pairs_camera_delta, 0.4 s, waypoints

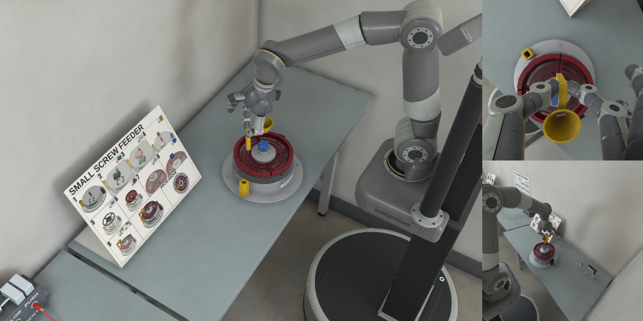R 24 -102 1708, -22 65 72, -30 -75 59, 5, tips 0 -15 175, 30 94 176, 0 13 177, -30 94 176. Base. Camera 1415, 0 -68 -74

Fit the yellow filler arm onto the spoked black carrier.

position x=-10 y=+65 z=-32 rotation rx=-1.1 ry=-21.7 rz=-22.1 grip=-5 thumb thumb_x=+0 thumb_y=+22 thumb_z=-10 index index_x=+0 index_y=+0 index_z=+0 middle middle_x=+0 middle_y=-33 middle_z=-18 ring ring_x=+0 ring_y=+0 ring_z=+0 | base forward=+0 left=+0 turn_left=+0.0
